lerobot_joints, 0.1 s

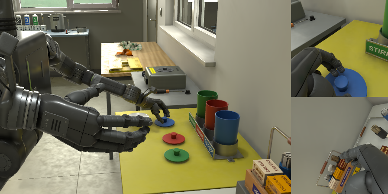R joints 1 54 56 115 -94 78 -90, 383 -468 461, 64 76 -8, 70 -63 -34, 96, tips 15 -12 123, 21 106 124, 4 106 125, -13 107 122, -28 104 102. L joints 15 58 -34 97 4 -59 118, 501 456 31, 50 -11 -86, -41 -90 -12, 42, tips 15 -18 124, 23 -75 125, 6 -75 125, -10 -40 66, -21 -39 60. Torso joints 343. Base. Camera 433 -979 662, -2 94 -34, 100 1 0
{"right_j1.pos": 1.3, "right_j2.pos": 53.6, "right_j3.pos": 56.3, "right_j4.pos": 115.0, "right_j5.pos": -94.4, "right_j6.pos": 78.2, "right_j7.pos": -89.9, "right_grip.pos": 100, "right_thumb_x.pos": 14.9, "right_thumb_y.pos": -12.0, "right_thumb_z.pos": 123.1, "right_index_x.pos": 21.1, "right_index_y.pos": 105.6, "right_index_z.pos": 124.2, "right_middle_x.pos": 3.9, "right_middle_y.pos": 106.3, "right_middle_z.pos": 125.3, "right_ring_x.pos": -12.6, "right_ring_y.pos": 106.7, "right_ring_z.pos": 121.6, "right_little_x.pos": -28.2, "right_little_y.pos": 104.4, "right_little_z.pos": 102.2, "left_j1.pos": 14.7, "left_j2.pos": 57.6, "left_j3.pos": -34.1, "left_j4.pos": 96.8, "left_j5.pos": 3.6, "left_j6.pos": -58.8, "left_j7.pos": 118.4, "left_grip.pos": 43, "left_thumb_x.pos": 15.0, "left_thumb_y.pos": -18.3, "left_thumb_z.pos": 124.3, "left_index_x.pos": 23.4, "left_index_y.pos": -74.9, "left_index_z.pos": 125.5, "left_middle_x.pos": 5.8, "left_middle_y.pos": -75.2, "left_middle_z.pos": 125.4, "left_ring_x.pos": -9.9, "left_ring_y.pos": -40.1, "left_ring_z.pos": 66.4, "left_little_x.pos": -21.4, "left_little_y.pos": -39.0, "left_little_z.pos": 59.6, "t1.pos": 343.0, "forward.pos": 0.0, "left.pos": 0.0, "turn_left.pos": 0.0}

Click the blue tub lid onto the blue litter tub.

{"right_j1.pos": 1.3, "right_j2.pos": 53.6, "right_j3.pos": 56.3, "right_j4.pos": 115.0, "right_j5.pos": -94.4, "right_j6.pos": 78.2, "right_j7.pos": -89.9, "right_grip.pos": 100, "right_thumb_x.pos": 14.9, "right_thumb_y.pos": -12.0, "right_thumb_z.pos": 123.1, "right_index_x.pos": 21.1, "right_index_y.pos": 105.6, "right_index_z.pos": 124.2, "right_middle_x.pos": 3.9, "right_middle_y.pos": 106.3, "right_middle_z.pos": 125.3, "right_ring_x.pos": -12.6, "right_ring_y.pos": 106.7, "right_ring_z.pos": 121.6, "right_little_x.pos": -28.2, "right_little_y.pos": 104.3, "right_little_z.pos": 102.2, "left_j1.pos": 14.7, "left_j2.pos": 57.6, "left_j3.pos": -34.1, "left_j4.pos": 96.8, "left_j5.pos": 3.6, "left_j6.pos": -58.9, "left_j7.pos": 118.5, "left_grip.pos": 36, "left_thumb_x.pos": 15.0, "left_thumb_y.pos": -23.3, "left_thumb_z.pos": 124.3, "left_index_x.pos": 23.4, "left_index_y.pos": -68.9, "left_index_z.pos": 125.5, "left_middle_x.pos": 5.8, "left_middle_y.pos": -69.2, "left_middle_z.pos": 125.4, "left_ring_x.pos": -9.9, "left_ring_y.pos": -40.2, "left_ring_z.pos": 66.7, "left_little_x.pos": -21.2, "left_little_y.pos": -38.8, "left_little_z.pos": 59.0, "t1.pos": 343.0, "forward.pos": 0.0, "left.pos": 0.1, "turn_left.pos": 0.0}
